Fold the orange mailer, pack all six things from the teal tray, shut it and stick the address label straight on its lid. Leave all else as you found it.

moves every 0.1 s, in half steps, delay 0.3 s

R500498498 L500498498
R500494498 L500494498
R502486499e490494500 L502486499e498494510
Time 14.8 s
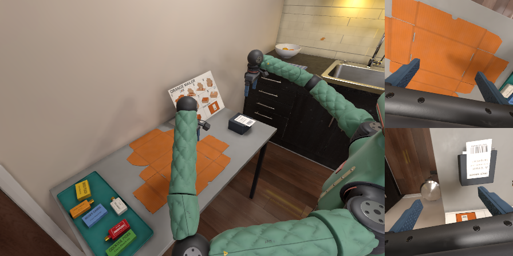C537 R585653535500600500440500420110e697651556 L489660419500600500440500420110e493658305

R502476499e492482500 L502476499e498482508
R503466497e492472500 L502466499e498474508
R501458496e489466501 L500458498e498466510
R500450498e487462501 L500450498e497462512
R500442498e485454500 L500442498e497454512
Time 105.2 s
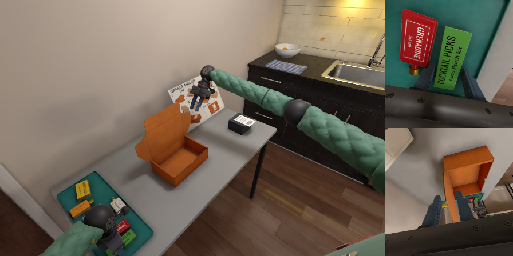C537 R494653488460579454575499434029e611624428 L419706330500600500573500431051e393610212

L502498499500500500460
L502498499500500500490
L502498499500500500490
L502498499500500500490
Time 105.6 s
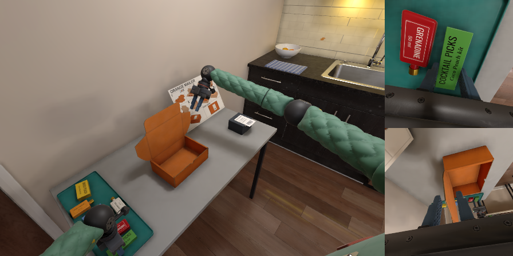C537 R494653488459579454575499434029e611624428 L419705329500600500573500431038e393610212

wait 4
L503442505500504500500
L504394516500512500500
L514400553500538500500e485488552
L522430594500566502500e474496605
L526454620499580504500
L527468624501586502500
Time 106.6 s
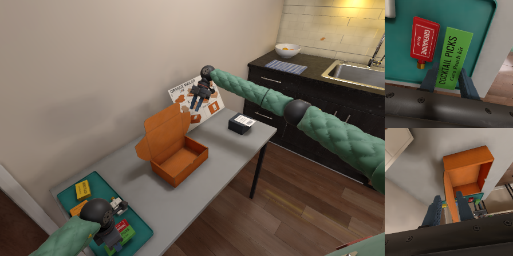C537 R494653488460579454575499434029e611624428 L419695331500600500570500428038e393608211

L529470625501588502500
L532470619501582502500
L542474620501572502500e501500643
L549482615501558502500e510498643
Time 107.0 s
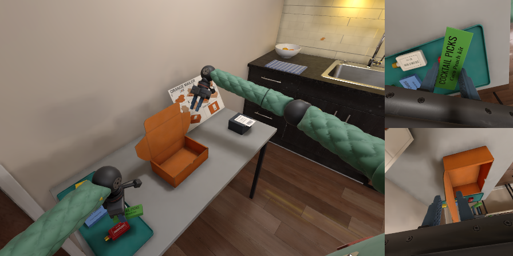C537 R494653488460579454575499434029e611624428 L425684355499600500520500402038e389608235

L560488614501544502500e516506640
L569492612500532500500e524506642
L574498607500520500500
L577498604500514500500
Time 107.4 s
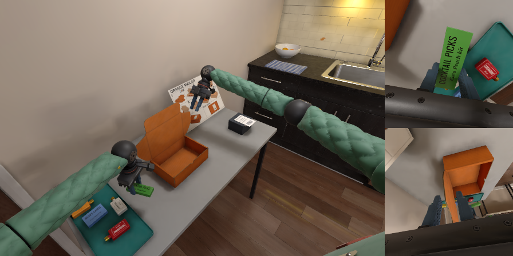C537 R495653488459579454575499434029e612623428 L435679384498600501462500407038e390608270

L578498602500512498500
L578500602500512498500
L578502602500512500500
L579500602500512500500e566512624
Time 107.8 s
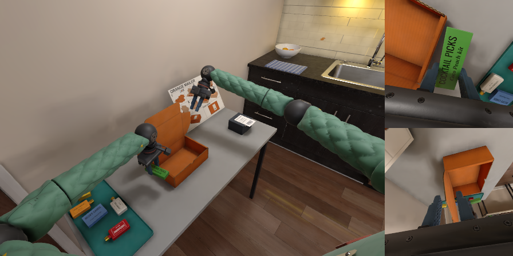C537 R494653488460579454575499434029e612624428 L449679405498600501450500414038e396608291

L579498604500514500500e573508621
L579498604502514500500e579512619
R503498497 L577502604502512500500e585516614
L572498599500512498500
